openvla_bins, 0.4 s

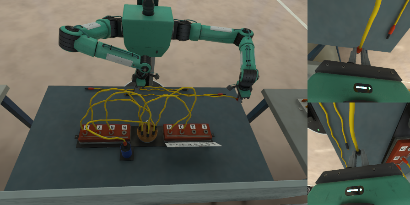R -111 -82 1034, -31 59 75, 16 81 -57, 14. L 547 -21 1055, 17 58 80, 2 -81 59, 14. Base. Camera 945, 7 -58 -81

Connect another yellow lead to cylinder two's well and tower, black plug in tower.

118 125 106 135 202 97 1 90 125 105 127 54 160 1 128 128 128
